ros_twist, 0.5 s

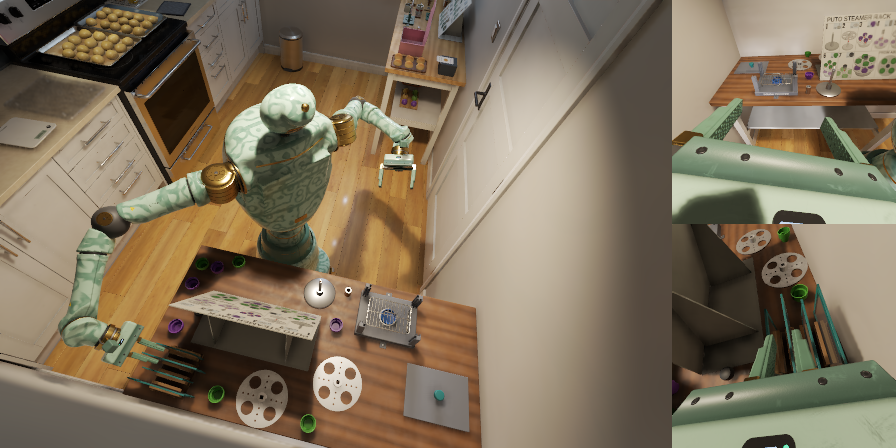R 349 -634 147, 59 49 -64, 62 -78 -3, 24. L 313 336 259, 66 -66 -35, -75 -61 -27, 110. Base. Camera 776 -384 1164, -41 38 -83, 60 80 7

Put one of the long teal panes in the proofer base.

right_twist: {linear: {x: 0.044, y: 0.030, z: -0.089}, angular: {x: 0.01, y: 0.00, z: 0.01}}
right_gripper: {position: 0.024}
left_twist: {linear: {x: 0.000, y: 0.000, z: 0.000}, angular: {x: 0.00, y: 0.00, z: 0.00}}
left_gripper: {position: 0.110}
cmd_vel: {linear: {x: 0.000, y: 0.000}, angular: {z: 0.000}}
